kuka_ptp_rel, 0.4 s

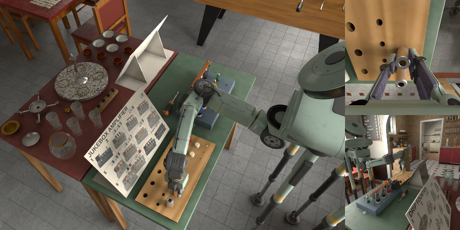R joints 4 104 -86 108 105 -89 14, 519 371 53, 0 0 -100, -100 0 0, 26. Torso joints 620. Base. Camera 303 780 1189, 29 -53 -79, -89 -46 -2

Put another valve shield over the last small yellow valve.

PTP_REL {A1 13.16, A2 4.10, A3 10.51, A4 6.02, A5 7.93, A6 -5.67, A7 -5.26}
GRIP(14.4)
